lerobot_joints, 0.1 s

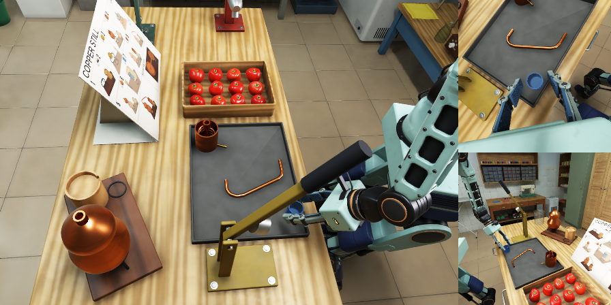R joints -43 31 20 137 104 -45 160, 319 205 879, 47 -28 -84, -50 -87 0, 64. Torso joints 374. Base. Camera 479 588 1597, 5 -58 -81, -98 -17 6
{"j1.pos": -42.7, "j2.pos": 31.0, "j3.pos": 19.9, "j4.pos": 136.9, "j5.pos": 104.1, "j6.pos": -45.0, "j7.pos": 160.4, "grip.pos": 46, "t1.pos": 373.7, "forward.pos": 0.0, "left.pos": 0.0, "turn_left.pos": 0.0}

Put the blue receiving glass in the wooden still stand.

{"j1.pos": -42.7, "j2.pos": 31.0, "j3.pos": 19.8, "j4.pos": 136.8, "j5.pos": 104.1, "j6.pos": -45.0, "j7.pos": 160.4, "grip.pos": 21, "t1.pos": 373.7, "forward.pos": -0.1, "left.pos": 0.0, "turn_left.pos": 0.0}
